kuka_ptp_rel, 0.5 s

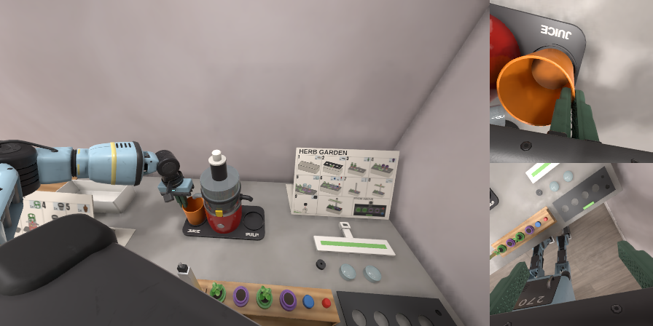R joints 0 140 48 101 -38 98 -137, 347 -257 1346, 0 0 -100, 0 -100 0, 110. L joints 107 71 -117 101 88 -64 -130, 421 428 884, 1 -5 -100, -34 94 -5, 4. Torso joints 487. Base. Head 23 38. Camera 132 34 1423, 72 31 -61, 40 -92 0

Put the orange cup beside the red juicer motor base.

R: PTP_REL {A1 0.18, A2 -0.19, A3 -0.01, A4 0.19, A5 -0.01, A6 0.05, A7 0.05}
L: PTP_REL {A1 0.45, A2 0.26, A3 0.28, A4 0.40, A5 -0.02, A6 -0.67, A7 0.14}
L: GRIP(22.9)
